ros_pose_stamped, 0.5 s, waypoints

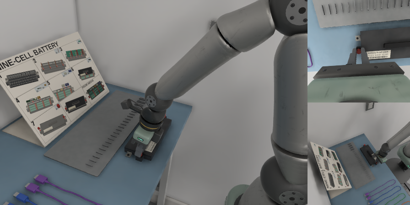R 433 -47 840, 21 0 -98, 0 -100 0, 14. Camera 229 459 1379, 27 -80 -54, -93 -37 8
pose: {position: {x: 0.4331, y: -0.0471, z: 0.8400}, orientation: {x: 0.995, y: 0.002, z: 0.104, w: 0.002}}
gripper: {position: 0.0137}

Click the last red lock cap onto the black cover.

pose: {position: {x: 0.4324, y: -0.0473, z: 0.8306}, orientation: {x: 0.995, y: 0.002, z: 0.104, w: 0.002}}
gripper: {position: 0.0069}
